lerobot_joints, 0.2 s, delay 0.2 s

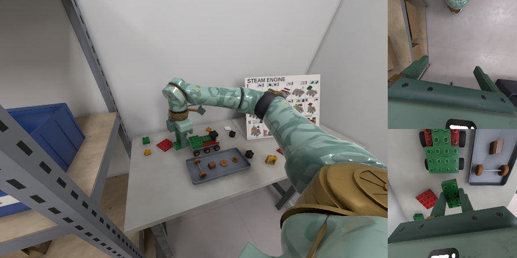R joints 103 55 -81 104 -130 119 109, 533 -283 74, 0 0 -100, -98 18 1, 30. L joints 75 140 -54 139 147 -99 94, 225 463 152, 0 -1 -100, -86 50 0, 110. Torso joints 181. Base. Head -42 36. Camera 206 -58 428, 60 -54 -59, -67 -74 0
{"right_j1.pos": 102.9, "right_j2.pos": 54.9, "right_j3.pos": -80.9, "right_j4.pos": 103.9, "right_j5.pos": -130.5, "right_j6.pos": 119.1, "right_j7.pos": 108.7, "right_grip.pos": 28, "left_j1.pos": 75.3, "left_j2.pos": 139.9, "left_j3.pos": -53.8, "left_j4.pos": 138.6, "left_j5.pos": 147.2, "left_j6.pos": -98.9, "left_j7.pos": 94.4, "left_grip.pos": 100, "t1.pos": 180.8, "forward.pos": 0.0, "left.pos": 0.0, "turn_left.pos": 0.0, "pan.pos": -42.0, "tilt.pos": 35.9}

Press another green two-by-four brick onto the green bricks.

{"right_j1.pos": 109.1, "right_j2.pos": 64.5, "right_j3.pos": -81.4, "right_j4.pos": 103.0, "right_j5.pos": -130.5, "right_j6.pos": 126.0, "right_j7.pos": 103.9, "right_grip.pos": 19, "left_j1.pos": 75.3, "left_j2.pos": 139.9, "left_j3.pos": -53.8, "left_j4.pos": 138.6, "left_j5.pos": 147.2, "left_j6.pos": -98.9, "left_j7.pos": 94.4, "left_grip.pos": 100, "t1.pos": 180.7, "forward.pos": 0.0, "left.pos": 0.1, "turn_left.pos": 0.0, "pan.pos": -42.0, "tilt.pos": 35.9}
